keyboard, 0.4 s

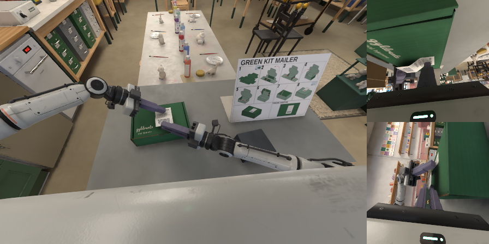R -79 443 269, -93 3 38, 1 100 -5, 10. L -99 449 357, 76 64 14, -17 0 98, 0. Base. Head -5 57. Camera 549, 0 84 54, 100 0 0

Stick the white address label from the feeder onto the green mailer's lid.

R> d10 r1 s18 x2
